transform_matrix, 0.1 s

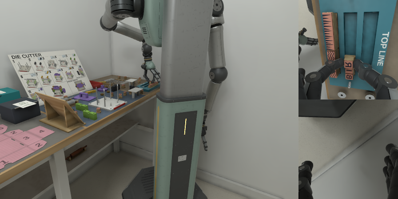R 151 -334 433, 1 -5 -100, 99 11 0, 126, tips 0 -75 145, 23 74 147, 0 74 147, -23 74 147. L 420 -31 867, -14 -10 -98, 78 60 -17, 13, tips 0 17 145, 23 -86 141, 0 -14 147, -23 -87 141. Base. Camera -863 419 1207, 89 -31 -34, -32 -95 2
right matrix: -0.106 0.994 0.006 0.151 0.993 0.106 -0.051 -0.334 -0.051 0.000 -0.999 0.433; gripper: 0.126; thumb: 0.000 -0.075 0.145; index: 0.023 0.074 0.147; middle: 0.000 0.074 0.147; ring: -0.023 0.074 0.147
left matrix: -0.605 0.784 -0.141 0.420 0.796 0.597 -0.099 -0.031 0.007 -0.173 -0.985 0.867; gripper: 0.013; thumb: 0.000 0.017 0.145; index: 0.023 -0.086 0.141; middle: 0.000 -0.014 0.147; ring: -0.023 -0.087 0.141
base: 0.000 0.000 0.000

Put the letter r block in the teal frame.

left matrix: -0.605 0.784 -0.142 0.421 0.796 0.597 -0.100 -0.031 0.006 -0.173 -0.985 0.864; gripper: 0.000; thumb: 0.000 0.012 0.143; middle: 0.000 -0.006 0.144; ring: -0.023 -0.088 0.140
